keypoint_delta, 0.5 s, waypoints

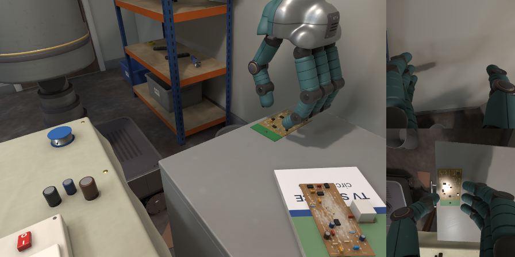R 188 296 527, -1 100 0, 57 0 -82, 62, tips 0 -47 232, 37 44 234, 0 44 235, -37 43 234. L 155 -84 1299, 96 18 22, 28 -42 -86, 202, tips 0 120 232, 37 -117 234, 0 -117 234, -37 -117 234. Camera 1034, -3 55 83, 100 6 0

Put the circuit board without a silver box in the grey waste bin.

R505533500498500504502500495t500500500i500500500m500500500r500500500 L500500500500500500501500500
